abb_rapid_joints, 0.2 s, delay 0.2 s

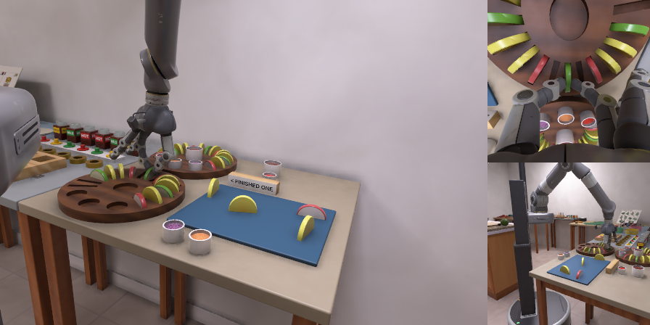R joints 61 51 33 103 -45 41 -63, 528 -289 54, 8 7 -99, 72 68 11, 7, tips 0 -17 176, 30 114 166, 0 13 178, -30 115 166. Torso joints 871. Base. Camera -326 -196 333, 88 -38 -29, -38 -92 7
MoveAbsJ [60.5,50.9,33.2,102.9,-45.2,41.1,-63.1], vmax, fine, tool0;
g_MoveTo 6.5;
Set_thumb [0.0,-17.0,175.7];
Set_index [30.3,114.2,165.9];
Set_middle [0.0,12.8,178.4];
Set_ring [-30.3,114.5,165.6];
Set_torso [870.8];
Set_base [0.0,0.0,0.0];

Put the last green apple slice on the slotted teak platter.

MoveAbsJ [60.5,50.9,33.2,103.0,-45.2,41.0,-63.0], vmax, fine, tool0;
g_MoveTo 13.2;
Set_thumb [0.0,-21.3,176.0];
Set_index [30.3,114.1,166.2];
Set_middle [0.0,17.5,178.7];
Set_ring [-30.3,115.5,165.6];
